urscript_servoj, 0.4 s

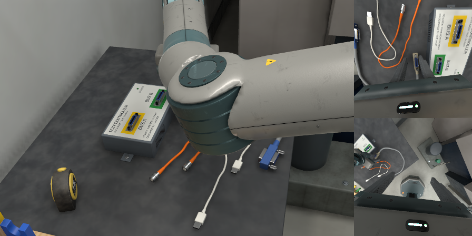R joints 106 -3 -86 57 -79 101 -119, 672 88 388, 0 0 -100, 0 -100 0, 128. L joints 63 47 -69 76 72 -86 170, 675 409 32, 0 -1 -100, 60 80 0, 40. Torso joints 744. Camera 47 727 622, 69 -31 -65, -47 -88 -8
servoj([1.8432, -0.0455, -1.4936, 0.9939, -1.3766, 1.7698, -2.0720]) # right
rq_move(0) # right
servoj([1.0952, 0.8174, -1.1972, 1.3331, 1.2584, -1.5040, 2.9647]) # left
rq_move(175) # left
set_torso([0.744])

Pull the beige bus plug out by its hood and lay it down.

servoj([1.8444, -0.0456, -1.4931, 0.9936, -1.3760, 1.7708, -2.0720]) # right
servoj([1.1795, 0.8711, -1.1842, 1.4517, 1.3172, -1.6126, 2.9218]) # left
